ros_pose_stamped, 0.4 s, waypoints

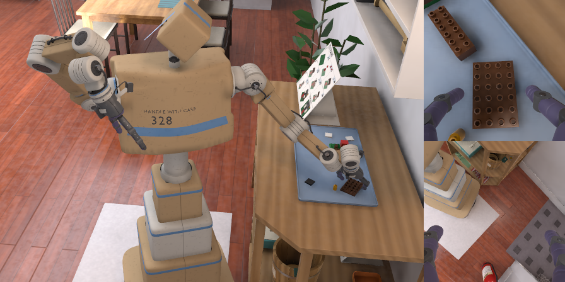R 370 -194 1287, 2 40 -92, 91 36 18, 126, tips 0 -74 146, 0 74 147. L 191 693 817, -32 40 -86, 79 62 0, 79, tips 0 48 146, 0 -47 147. Base. Camera 1524 -268 2058, -80 22 -57, 25 97 2
right_pose: {position: {x: 0.3701, y: -0.1935, z: 1.2867}, orientation: {x: -0.537, y: -0.819, z: -0.177, w: 0.102}}
right_gripper: {position: 0.1261}
right_thumb: {thumb_x: 0.0000, thumb_y: -0.0744, thumb_z: 0.1461}
right_index: {index_x: 0.0000, index_y: 0.0736, index_z: 0.1467}
left_pose: {position: {x: 0.1912, y: 0.6930, z: 0.8166}, orientation: {x: -0.421, y: -0.868, z: -0.114, w: 0.238}}
left_gripper: {position: 0.0790}
left_thumb: {thumb_x: 0.0000, thumb_y: 0.0484, thumb_z: 0.1462}
left_index: {index_x: 0.0000, index_y: -0.0472, index_z: 0.1470}
base: {forward: 0.0000, left: 0.0000, turn_left: 0.000}

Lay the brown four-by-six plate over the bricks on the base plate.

right_pose: {position: {x: 0.3700, y: -0.1936, z: 1.2867}, orientation: {x: -0.537, y: -0.818, z: -0.177, w: 0.102}}
left_pose: {position: {x: 0.1902, y: 0.6933, z: 0.8047}, orientation: {x: -0.417, y: -0.869, z: -0.116, w: 0.240}}
left_gripper: {position: 0.0517}
left_thumb: {thumb_x: 0.0000, thumb_y: 0.0330, thumb_z: 0.1462}
left_index: {index_x: 0.0000, index_y: -0.0330, index_z: 0.1471}
